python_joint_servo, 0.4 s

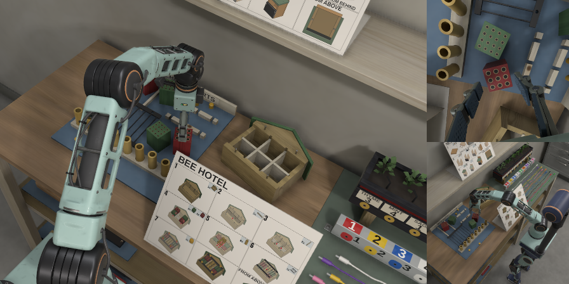R joints -25 51 -19 75 17 57 65, 619 141 123, 0 0 -100, 88 47 0, 68. Torso joints 448. Base. Camera -166 -344 1201, 57 27 -78, 53 -84 9
arm.servo_j([-0.429, 0.885, -0.325, 1.306, 0.296, 0.994, 1.132])
arm.gripper.move(0.068)
torso.move(0.448)
base.move(0.000, 0.000, 0.000)

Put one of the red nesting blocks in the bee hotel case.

arm.servo_j([-0.432, 0.889, -0.326, 1.306, 0.298, 0.990, 1.141])
